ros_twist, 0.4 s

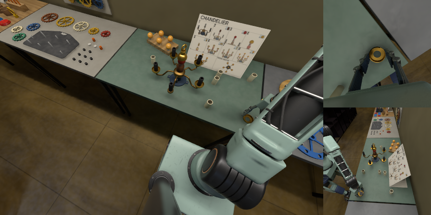R 424 -210 28, 0 0 -100, -44 -90 0, 56. Base. Camera -24 161 683, 40 18 -90, 42 -91 0

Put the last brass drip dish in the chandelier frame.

twist: {linear: {x: -0.002, y: 0.035, z: 0.077}, angular: {x: 0.00, y: 0.00, z: 0.18}}
gripper: {position: 0.051}
cmd_vel: {linear: {x: 0.000, y: 0.000}, angular: {z: 0.000}}
